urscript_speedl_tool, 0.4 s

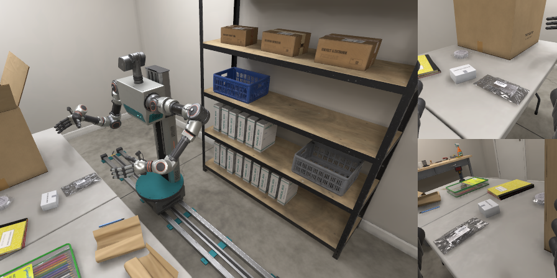R -953 833 1471, 5 7 -100, -99 12 -4, 126, tips 0 -75 145, 23 74 147, 0 74 147, -23 74 147. L -471 830 1054, -99 7 15, 15 7 99, 126, tips 0 76 145, 23 -74 147, 0 -74 147, -23 -74 147. Base. Camera 1803, 0 53 85, 100 1 0

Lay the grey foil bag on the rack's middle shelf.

speedl(in_tool([0.000, 0.000, 0.000, 0.00, 0.00, 0.00]), a=5) # right
rq_move(0) # right
set_thumb([0.000, 0.000, 0.000]) # right
set_index([0.000, 0.000, 0.000]) # right
set_middle([0.000, 0.000, 0.000]) # right
set_ring([0.000, 0.000, 0.000]) # right
speedl(in_tool([0.000, 0.000, 0.000, 0.00, 0.00, 0.00]), a=5) # left
rq_move(0) # left
set_thumb([0.000, 0.000, 0.000]) # left
set_index([0.000, 0.000, 0.000]) # left
set_middle([0.000, 0.000, 0.000]) # left
set_ring([0.000, 0.000, 0.000]) # left
set_base([0.000, 0.000, 0.396])
